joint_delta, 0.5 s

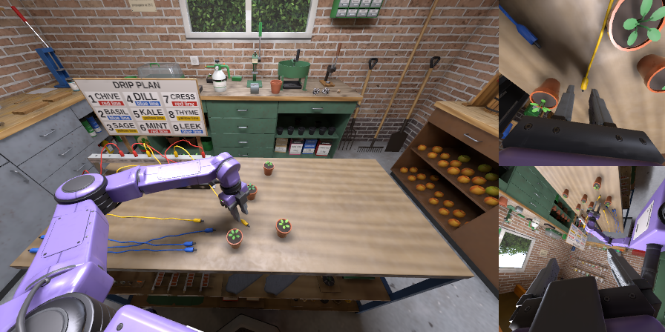R joints 152 83 94 88 98 131 -97, 310 -367 561, 37 78 -51, -89 14 -44, 94. L joints 86 52 89 110 70 95 91, 448 141 64, -11 -23 -97, 89 -45 1, 30. Torso joints 705. Base. Head 15 42. Camera 131 22 608, 72 19 -67, 26 -97 0

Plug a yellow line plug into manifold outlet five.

R500500500501500500501500 L457475481478480446527500 B500500500
